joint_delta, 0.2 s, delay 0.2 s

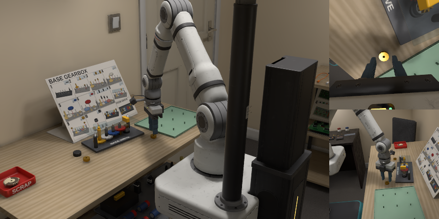R joints 27 41 110 0 30 -86, 510 -226 803, -1 0 -100, 86 -51 0, 38. Torso joints 480. Base. Camera -466 941 1511, 57 -73 -37, -79 -61 0

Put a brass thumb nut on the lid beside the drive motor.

R499507500498493505500 B500500500
